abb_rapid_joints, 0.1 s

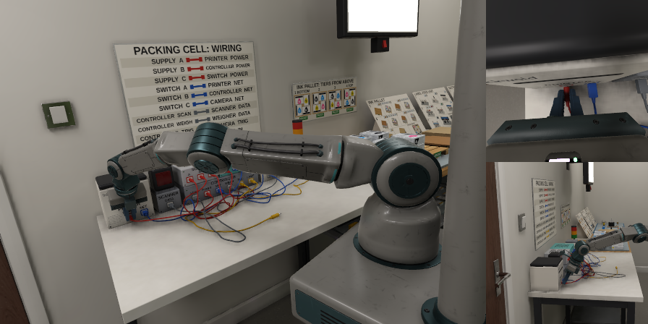R joints -36 77 -44 38 31 51 28, 815 266 34, 45 -9 -89, -21 -98 0, 10. Torso joints 480. Base. Camera -139 569 415, 73 -64 -25, -68 -73 -10
MoveAbsJ [-36.0,76.7,-43.8,37.6,31.2,50.8,28.2], vmax, fine, tool0;
g_MoveTo 10.1;
Set_torso [479.6];
Set_base [0.0,0.0,0.0];

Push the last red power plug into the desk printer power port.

MoveAbsJ [-35.2,77.6,-44.0,35.8,31.1,50.2,28.7], vmax, fine, tool0;
g_MoveTo 0.5;
Set_base [0.1,0.0,0.0];
